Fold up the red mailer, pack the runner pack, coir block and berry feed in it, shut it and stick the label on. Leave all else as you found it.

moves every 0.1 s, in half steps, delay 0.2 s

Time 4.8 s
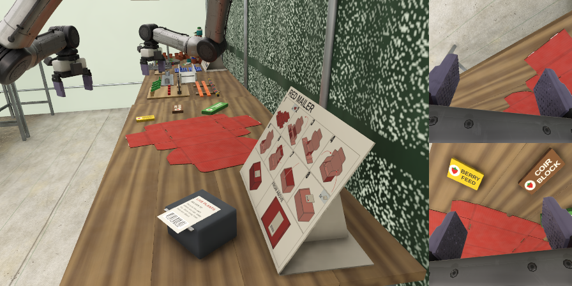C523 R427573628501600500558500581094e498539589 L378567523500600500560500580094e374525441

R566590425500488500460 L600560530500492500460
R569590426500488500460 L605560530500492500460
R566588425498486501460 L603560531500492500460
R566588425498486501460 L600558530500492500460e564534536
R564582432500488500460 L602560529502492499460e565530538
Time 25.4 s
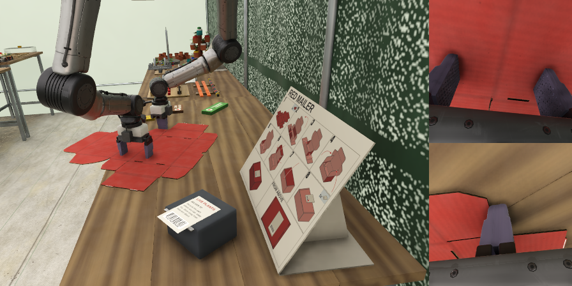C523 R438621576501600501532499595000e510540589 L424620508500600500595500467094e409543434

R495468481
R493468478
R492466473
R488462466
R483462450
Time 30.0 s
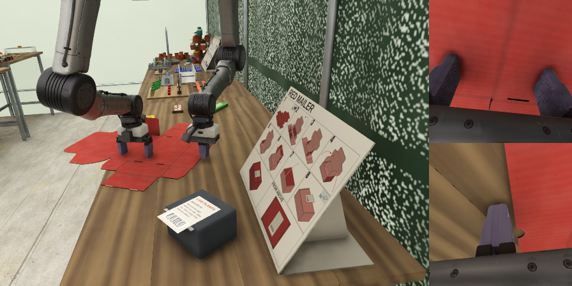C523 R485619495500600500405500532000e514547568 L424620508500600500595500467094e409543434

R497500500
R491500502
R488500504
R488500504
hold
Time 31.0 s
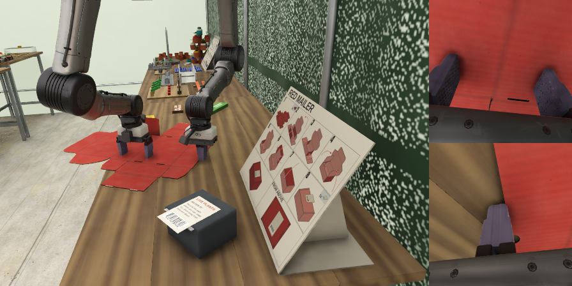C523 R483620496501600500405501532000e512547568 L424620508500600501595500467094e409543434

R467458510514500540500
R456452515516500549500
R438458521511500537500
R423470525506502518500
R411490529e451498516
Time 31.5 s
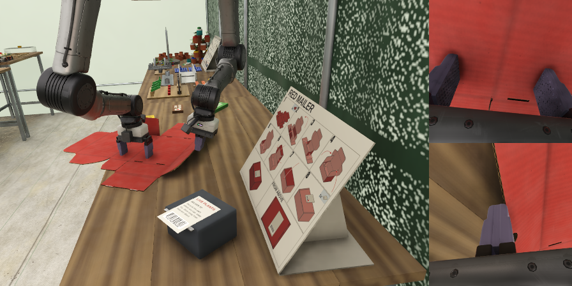C523 R480610497477597508408475531000e514547570 L424620508500600501595500467094e409543434

R409508531
R423520528502500506500
R430532524503500508500
R442542520503500510500
R457542516502500509500
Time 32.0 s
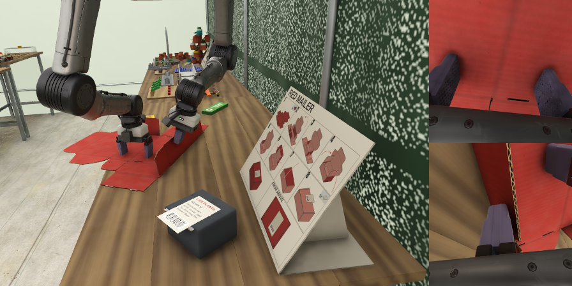C523 R461607504468594511411467531000e505546573 L424620508500600501595500467094e409543434

R475528510502500506500
hold
hold
R491510505500500500500
R516490495496500488500
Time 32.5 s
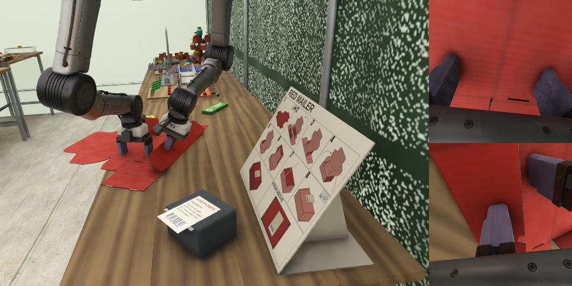C523 R453613506464592512413462530000e502546572 L424620508500600500595500467094e409543434

R546468487491500476500e509498511
R572464479493500475500
R584474480495500484500
R582492501498500494500
R576506532501500504500
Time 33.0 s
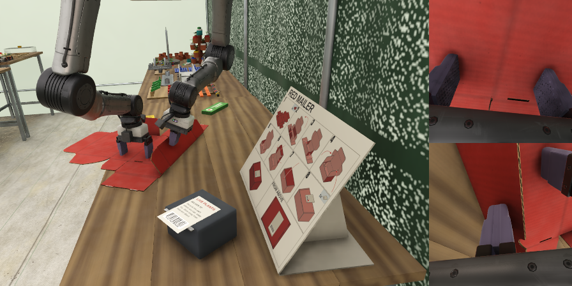C523 R460608504475596509409473531000e504546573 L424620508500600501595500467094e409544434

R564514575503500510500
R554516608504500512500e552458589
R546516627506500513500e550448598
R545518628506500513500e555442592
R548518625504500515500e557438582
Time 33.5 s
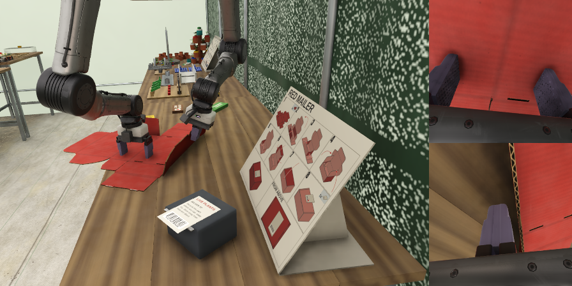C523 R476609513473596509409471531000e518541585 L424620508500600501595500467094e409543434

R545518625504500515500e553436573
R532516618506500513500
R514512601504500512500
R482504565
R458496531
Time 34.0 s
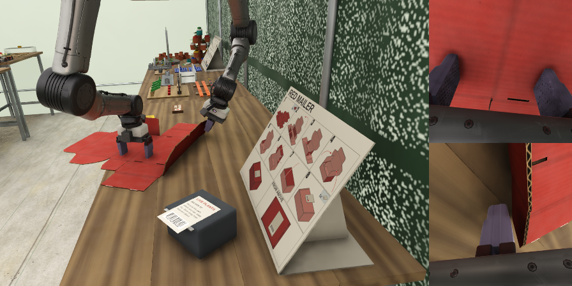C523 R488613549460591514414458529000e531526605 L424620508500600501595500467094e409544434

R444492503499500496500
R444490491497500490500
R446492474494500479500e436514502
R452496462491500472500e425518498
R459500451490500467500
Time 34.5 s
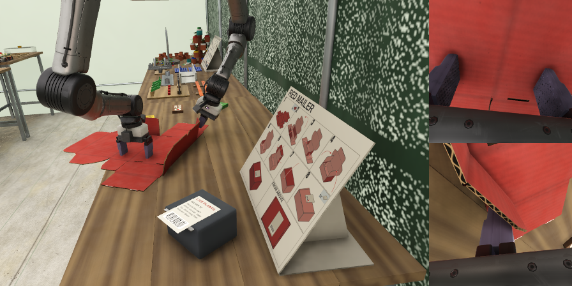C523 R478613557460591514414458529000e527523610 L424620508500600500595500467094e409544434

R470504445490500467500
R477508442489500470500
R489512440490500475500
R497512441494500482500
R505512442494500487500
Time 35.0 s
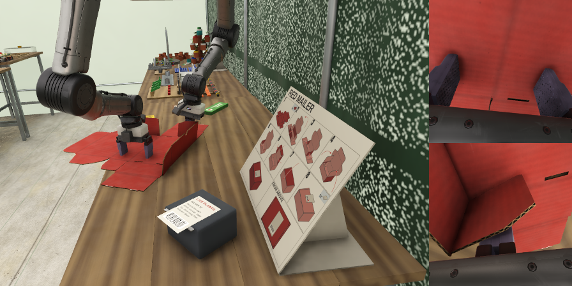C523 R468613546485599506407484532000e509528607 L424620508500600500595500467094e409544434

R511512453
R513510462
R511506479
R505502491
hold
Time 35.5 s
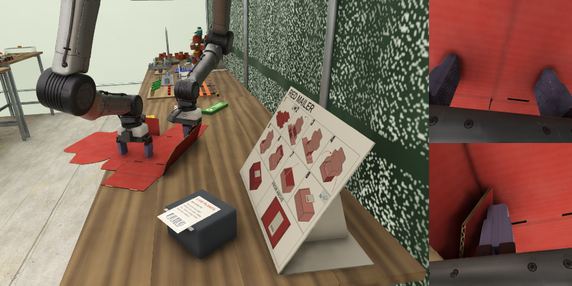C523 R469616533495600502406495532000e504534599 L424620508500600500595500467094e409544434

hold
hold
R504502499
R506502498
hold
hold
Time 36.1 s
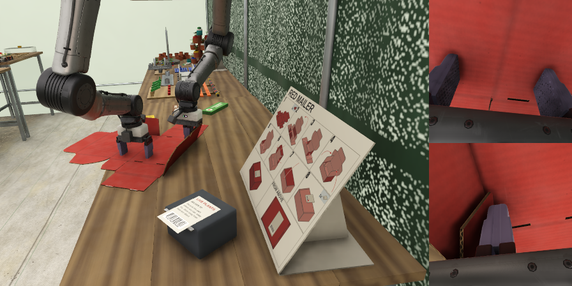C523 R469616532495600502406494532000e504535598 L424620508500600501595500467094e409544434

hold
R480490513500500497540e477490513
R458478528498500494540 L503518490
R444468536498500494540 L507502492
R450466534497500492540 L512484496
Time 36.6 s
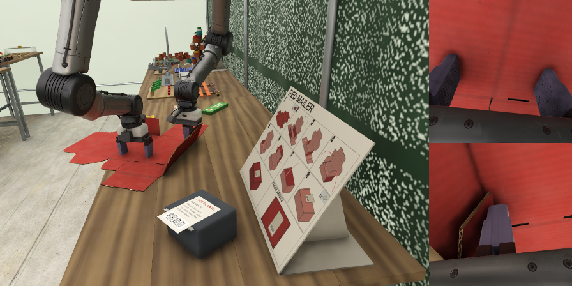C523 R467615534496600502406495532000e503534598 L424620508500600501595500467094e409544434

R452452533499498496540 L536480510
R452440536500500497540 L553486529
R454436539500500497540 L571498538
R453444540499500496540 L574500536
R437462539498500494540 L567502534
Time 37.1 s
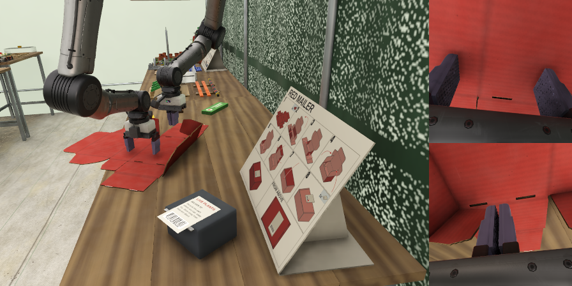C523 R454602543500600500405500532007e495527606 L432617511500600500594500467094e412545435

R425482541496500488540 L557504537
R419496543494500487540 L540508535
R421504542494500487540 L525510531
R441526529497500490540 L510514520
R464548516498500494537e468506479 L503516508
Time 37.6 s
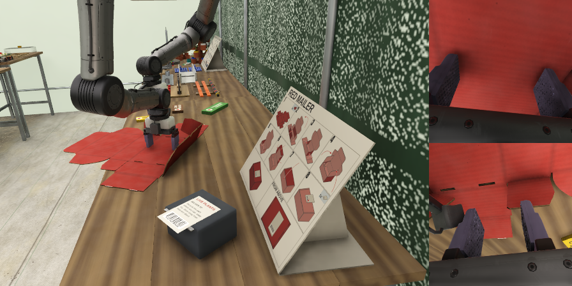C523 R437596554509600497406509532052e485520611 L446619520500600500595500467094e423548444

R488568504 L502518499
R501570502 L502516499
R519548495 L502522499
R529516492 L502526499
R532490492
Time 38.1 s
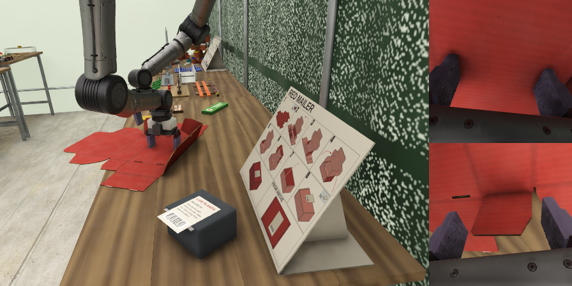C523 R430609557513599495406514532094e478522606 L447620522500600500595500467093e425549448

R531478494
R538470490500500497500
R546468487
R556470484
R562474482
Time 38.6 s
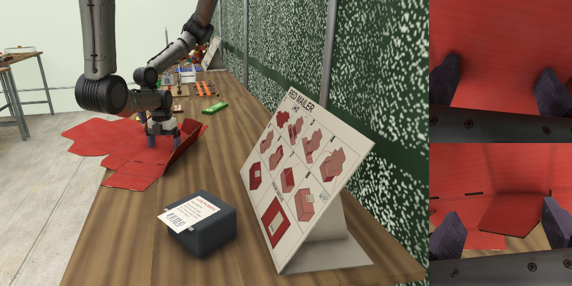C523 R436605555511599496406512532094e482522608 L447620522500600500595500467093e425549448

R568482480
R569490481
R569500481
R565506482
R546506487
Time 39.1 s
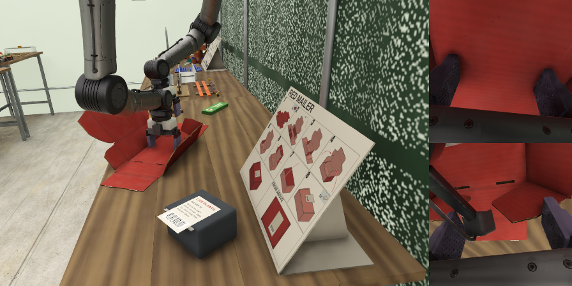C523 R449598550511599496406511532094e490521611 L447620522500600500595500467093e425549448

hold
hold
hold
R518504496497500492500
R531506491497500490500e500500500
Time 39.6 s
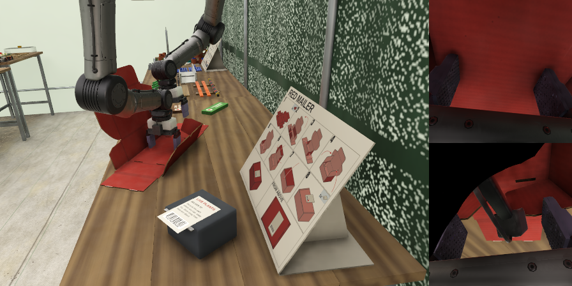C523 R455599548512599496406513532094e494522611 L447620522500600500595500467093e425549448

R540508489497500487500
R537506489496500488500
R525504493495500491500
R516502498499500496500
R508508501503500508500
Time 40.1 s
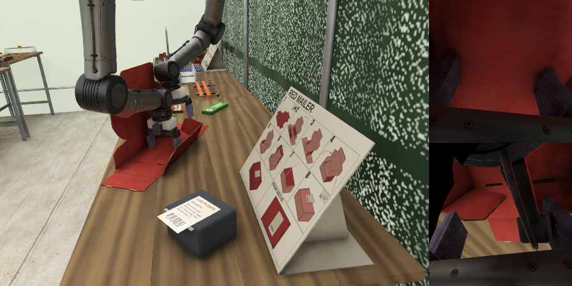C523 R461600546519598494407520532094e495523611 L447620522500600500595500467093e425549448

R507514499505500516500
R506510501504500515500
hold
hold
hold
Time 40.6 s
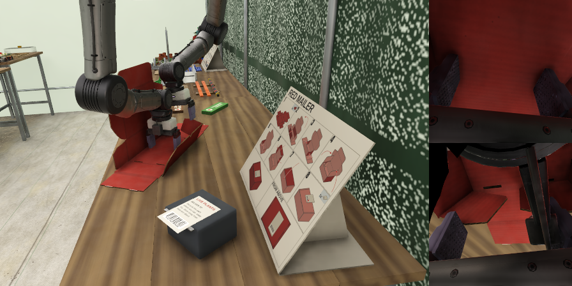C523 R461601545510599496406511532094e498523611 L447620522500600500595500467093e425549448

R500510503504500505475
R494514505506500511500
R489518506507500515500
R492520506504500515500
R498520504503500510500
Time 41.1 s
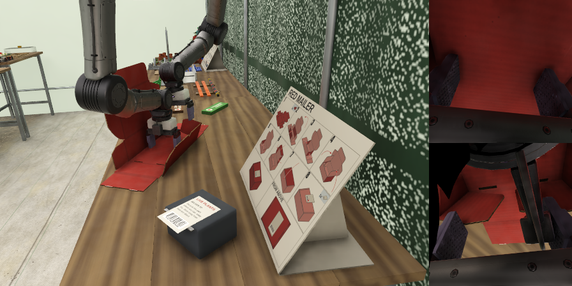C523 R460601546506600498406506532092e498524611 L447620522500600500595500467093e425549448

L502524499
L502506499
L499488493
L493476472
R508512497 L488470446
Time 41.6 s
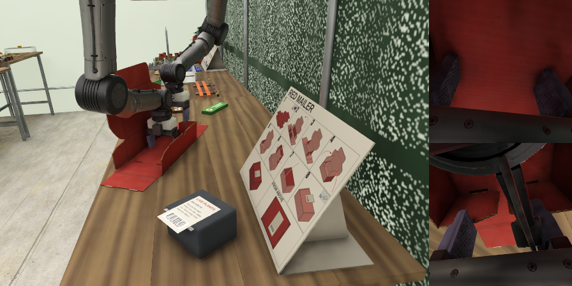C523 R458602547500600500405500532068e498524610 L447620522500600500595500467094e425549448

R504514486 L483478424
R501516476 L480482414
R498516468 L475484407
R498518468 L478486413
R501518479 L487492444
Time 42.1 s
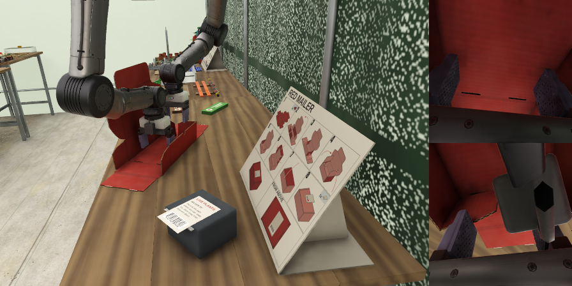C523 R457602545500600500405500532068e498525609 L443614507500600500594500467094e420546433

hold
hold
R506512501
hold
hold
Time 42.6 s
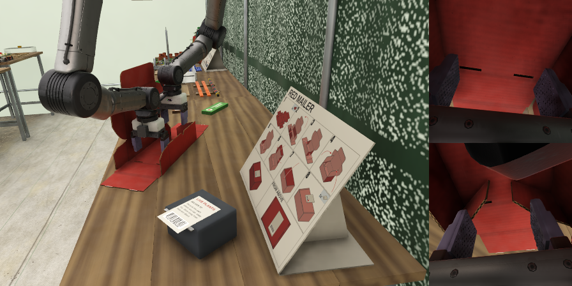C523 R456603541500600500405501532068e496527606 L440612497500600500595500467094e416542423

L503502498
hold
L503502498
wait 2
R507514502 L488502466504500499500
R507516505 L474502431509500495500
R508518507 L464500409512500496500e455448413
R507518509 L466500412513500494500
R509520511 L469500415513500494500
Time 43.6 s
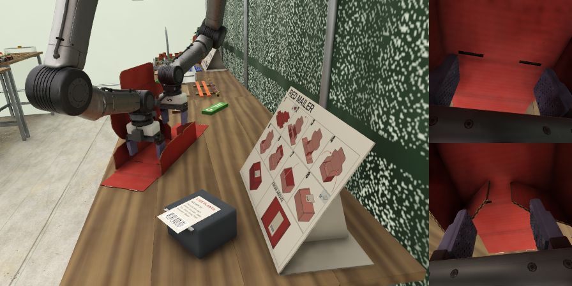C523 R456603541500600499405500532067e496527607 L437613488502600504595500467094e414539416

R510522513 L467500419513500494500
L458500437515500496500
L449502458515500496500
L447502494516500495500
L453500524513500494500
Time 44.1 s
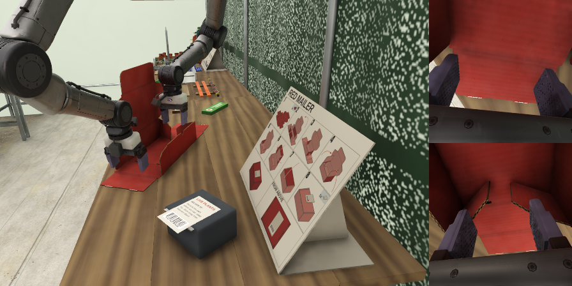C523 R456603541500600498405500532067e497527607 L426612469505598516595500467094e404523397

L485500540509500495500
L524500537502500499500
L554502524494500502500
L564500516488500504500
R510522513504500499500 L563500519481500508500
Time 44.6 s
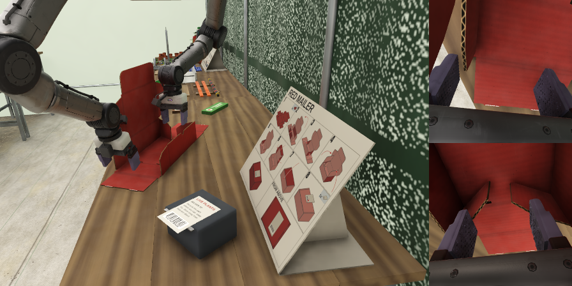C523 R456603541500600498405500532067e497527607 L422612474508597523595500467094e399521398

L560500531473500508500
L553502545472500509500
L545500557476500509500
L537500563485500504500
L525500567
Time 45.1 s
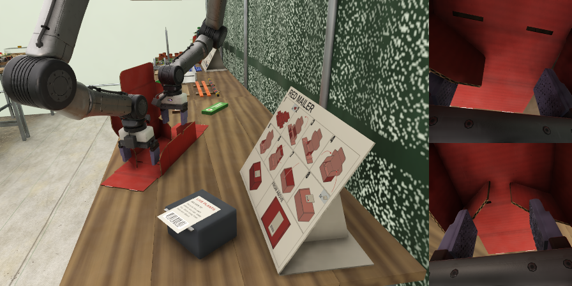C523 R456603541499600499405500532066e497527607 L436613481501600504595500468094e410533406

L511502565
L503500562
L494500553
L489500544
L491500525
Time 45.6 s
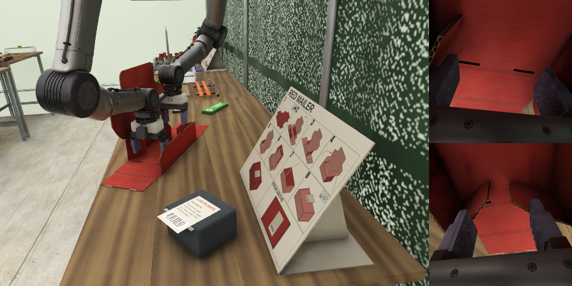C523 R456603541499600499405500533067e497527607 L440612496500600500595500468093e416542421

hold
L501500502
hold
hold
L495500468500502500460
R511524507 L488500436500502500460e475472446
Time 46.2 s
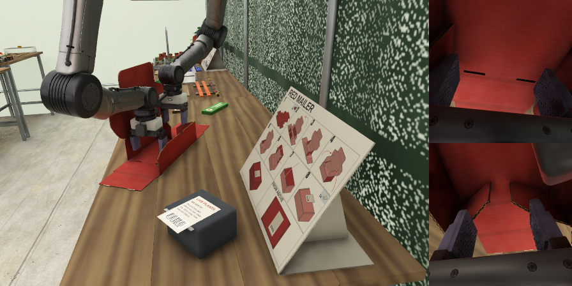C523 R456603542499600499405499533067e497527607 L438612501500600500595500468093e416543425

L484500411500502500460
L487500416500502500500
L494502418501502502460
L500502419501502504460
L513500419502502506460
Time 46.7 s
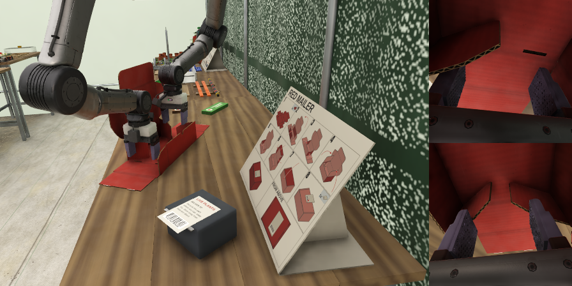C523 R456603542499600499405500533066e497527607 L435612486500600500594500466075e411537413

L523500423502500509460
L534502427503500510460
L542502434504500512461
L556500448504500512500
L568502464504500512500
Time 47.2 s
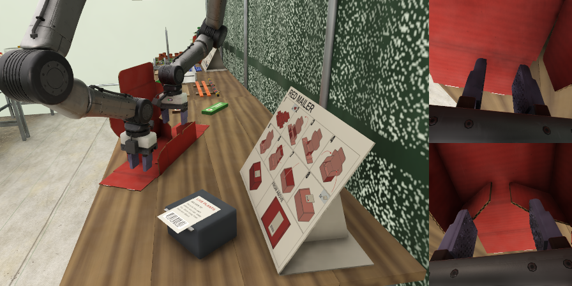C523 R456603542499600499405500533066e497527607 L438613466494600502594507466030e413528399

L575502479504500512500
L567504491504500512500
L542502518
L512502541
L476502550e487522528
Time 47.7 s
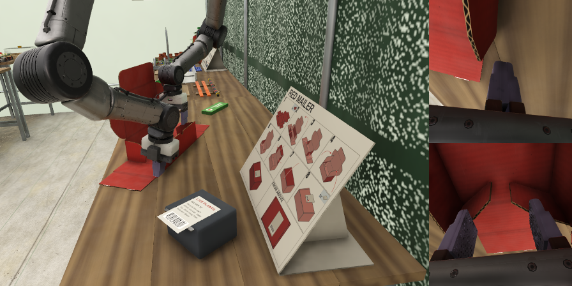C523 R456603542500600499405500533066e497527607 L452613457484599506592517466000e425527393

L454500541e469516525
L445500540
L454498549499500496500
L469498560498500491500
L480496564496500488500
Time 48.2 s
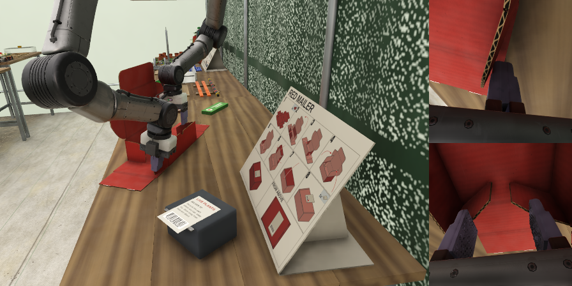C523 R456603542500600499405500532066e497527607 L448613467482598506592519466000e423531399

L496498567495500484500
L511498565494500482500
L523498561494500482500
L532500556494500487500
L538500549498500491500
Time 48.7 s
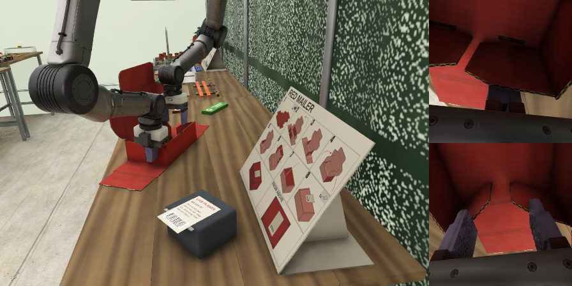C523 R456603542500600499405500532066e497527607 L444613483493600502594507465000e420538411

L544500537
L543500522
L538500516
L525500509
L510500500
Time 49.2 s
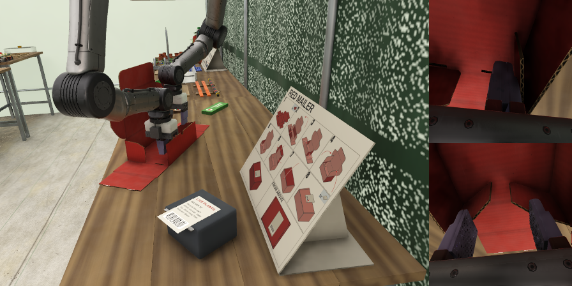C523 R456603542500600499405500532066e497527607 L452612494500600500594500465000e426543420

L482500484
L456500466
L437502443
L437500427500496500500e446462441
L445500421500482500500
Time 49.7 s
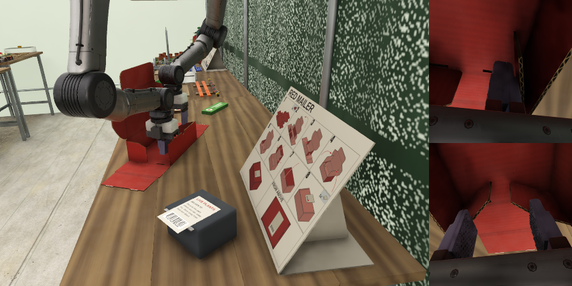C523 R457603542500600499405500532066e497527607 L450612493500600500594500465000e424542419

L452498429500462500500
L461498437500440500500
L463496443500426500500
L465496443500418500500
L465496443500416500500
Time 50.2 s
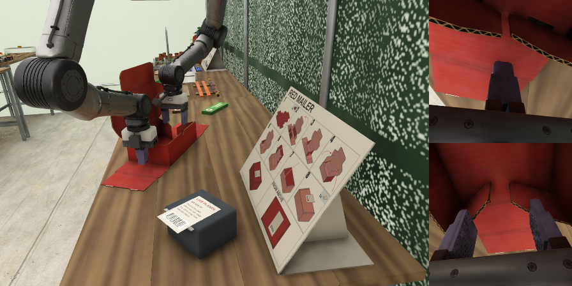C523 R457603542500600499405500532066e497527607 L437612476500600500599500483000e417532403

L465498443500416500500
L467502445498418501500
L471510447498420501500
L475522449500424500500
L478534446500430500500
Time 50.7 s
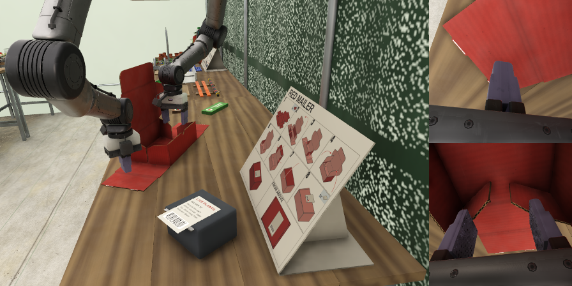C523 R457603542500600499405500532066e497527607 L427611460500600500580500559000e424523390

L483540452500438500500
L491528469500460500500
hold
hold
L503500500
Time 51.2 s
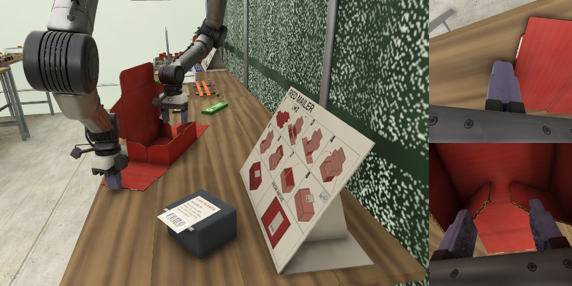C523 R457603542500600499405500532066e497527607 L421619448500600500536500593000e433521386

L502500499500500500500
hold
L504502499
L510508500
L512512499500498500500e504504505
L512512499500496500500e504504505
L509510498
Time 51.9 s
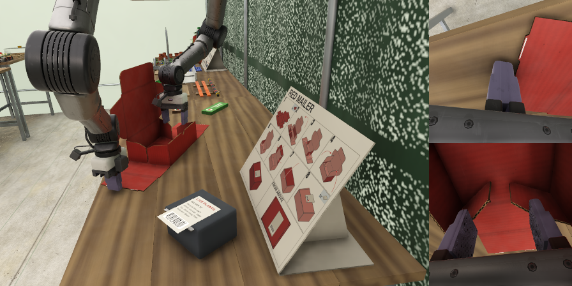C523 R457603542500600499405500532066e497527607 L421619448500600500535500594000e434521386

hold
L504502502
L505500506
L507500512
L506500513
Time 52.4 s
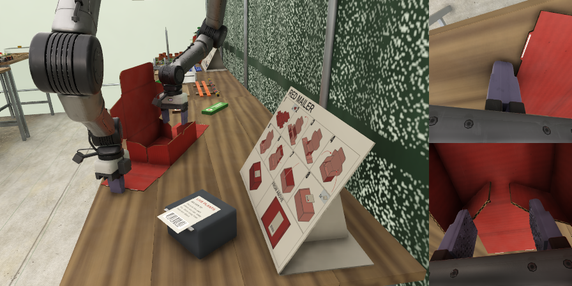C523 R457603542500600499405500532066e497527607 L423621448500600500533500594000e435521387

L505500509
hold
L504494502
L505480503
L506468508513500494500
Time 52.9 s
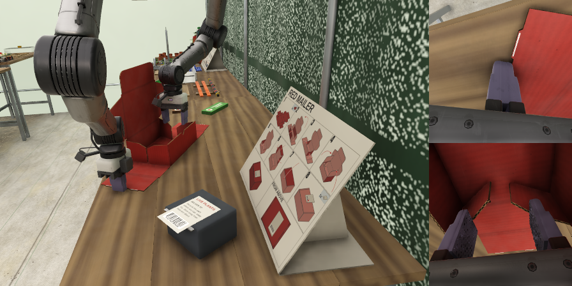C523 R457603542500600499405500532066e497527607 L424621450500600500533500594000e435523388

L507464512539500487500
L509464518556500481500
L513464526561500480500
L513468533548500483500
L515476539530500489500
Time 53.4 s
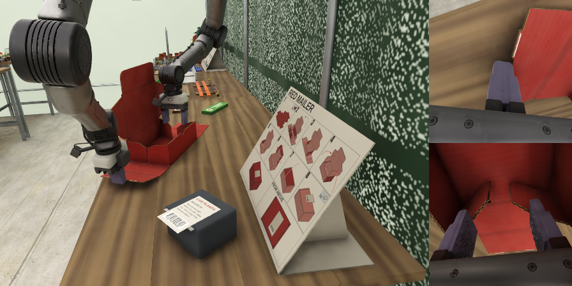C523 R457603542500600500405500532067e497527607 L424614451507597521532477592000e430515381

L520484548512500496500
L522490554498500501500
L521490552488500504500
L519488554481500505500
L522486557479500506500
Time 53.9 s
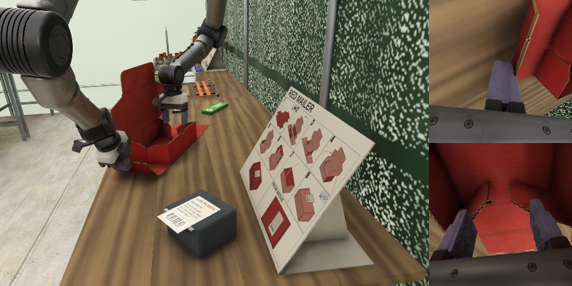C523 R457603542500600499405500532067e497527607 L428608461514590542529456585000e425513380

L523482561481500508500
L523480561485500507500e535546544
L523480561488500504500e527542545
L518484549e521532537
L511492527
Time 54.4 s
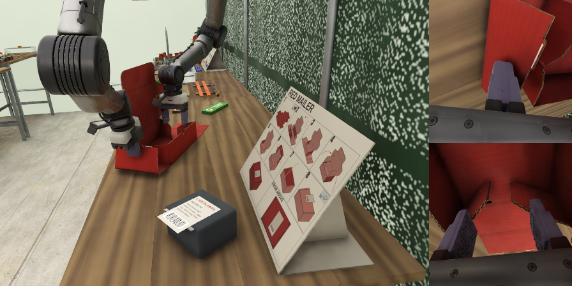C523 R457603542500600499405500532067e497527607 L433603475509596528531471590000e437523389

L503498508
hold
hold
hold
R506524511 L501502502500500500540
